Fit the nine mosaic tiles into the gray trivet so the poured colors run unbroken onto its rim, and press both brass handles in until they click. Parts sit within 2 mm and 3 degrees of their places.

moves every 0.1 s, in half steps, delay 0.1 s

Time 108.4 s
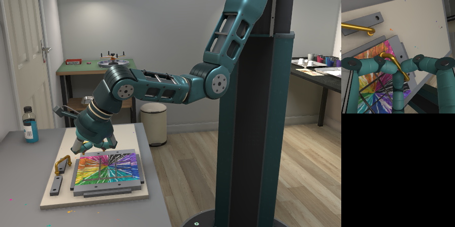C519 R448593460480575563572467561006t500489635i512507636m491505634e528553470

R524518544502518500500i494496496m503499499
R512524523502510500500t500502499m502499499
R505516508t500501499i495497497
R502506502m501499499
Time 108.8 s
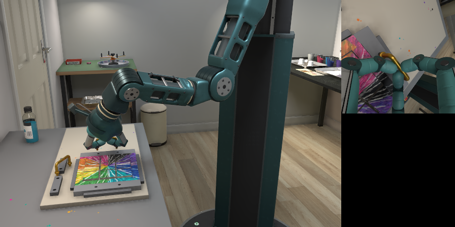C519 R453597469488574566579467552007t500489635i512507636m491505635e531554473

Ri496498497
Rt500501499
R500500500502500500500
R500502498510502503500i495497497
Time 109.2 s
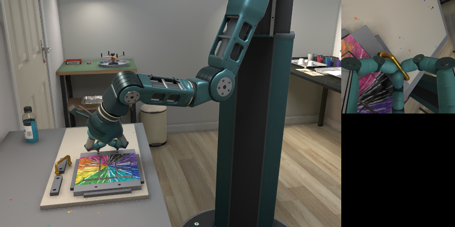C519 R453597469488574566579467552008t500488636i512507637m490506635e531554473

R498504496518504503500t500502499
R498506496i494497496m502499498
R500506498
R502506500500500500500
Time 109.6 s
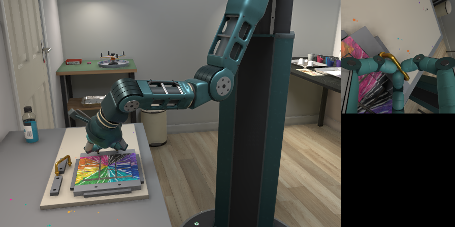C519 R453598468488568572580464547007t500488636i512507637m491505635e530553471

R502506502
R500504500
R500506500t500502498
R500506500
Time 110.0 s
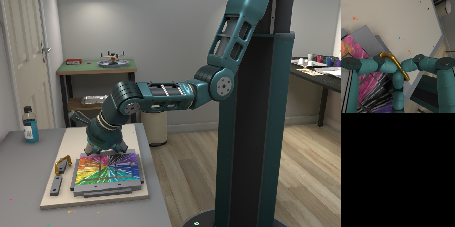C519 R453599468488568572580464547007t500488636i512507636m491505634e530553471

R500506500
Rt500502499m502499499
Ri495497497
hold
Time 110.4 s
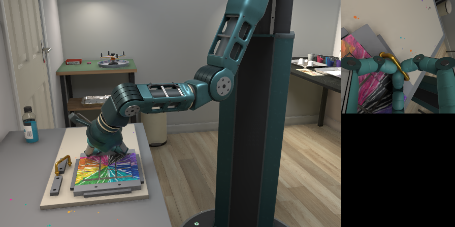C519 R453600468488568572580464547007t500489635i512507636m491505634e530553471

hold
R500504500t500505497i491495493m506497496
R500506500t500509494i485491488m512493491
R500508500t500512491i482489484m514492487
R500512500t500512490i479488482m516491486
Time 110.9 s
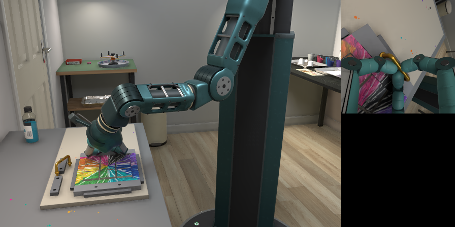C519 R453601468488568572580464547004t500491634i512507636m492504633e529553471

R502514498t500512490i477487480m517490484
R502516498t500513489i476486477m518490482
R502518500t500513490m518490483
R502520500i476486478
